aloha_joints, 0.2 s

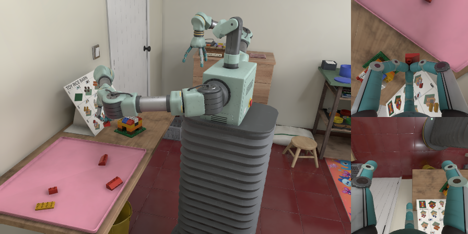R joints -14 107 41 114 -113 134 97, 327 -428 331, 0 0 -100, 35 94 0, 142, tips 0 -82 147, 71 41 147, -71 41 147. L joints 82 25 -75 78 -143 124 83, 580 150 127, 0 0 -100, 26 97 0, 4, tips 0 10 133, 9 -6 132, -8 -5 132. Torso joints 397. Base. Camera -251 1230 777, 36 -83 -42, -91 -41 3
[1.438, 0.439, -1.313, 1.362, -2.492, 2.168, 1.445, 0.03, 0.000, 0.010, 0.133, 0.009, -0.006, 0.132, -0.008, -0.005, 0.132, -0.245, 1.874, 0.719, 1.987, -1.976, 2.344, 1.686, 1.00, 0.000, -0.082, 0.147, 0.071, 0.041, 0.147, -0.071, 0.041, 0.147, 0.397, 0.000, 0.000, 0.000]

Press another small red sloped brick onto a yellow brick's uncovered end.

[1.454, 0.236, -1.321, 1.206, -2.512, 2.161, 1.854, 0.00, 0.000, 0.004, 0.128, 0.001, 0.000, 0.126, -0.001, -0.001, 0.126, -0.245, 1.874, 0.720, 1.988, -1.975, 2.344, 1.687, 1.00, 0.000, -0.082, 0.147, 0.071, 0.041, 0.147, -0.071, 0.041, 0.147, 0.397, 0.000, 0.000, 0.000]
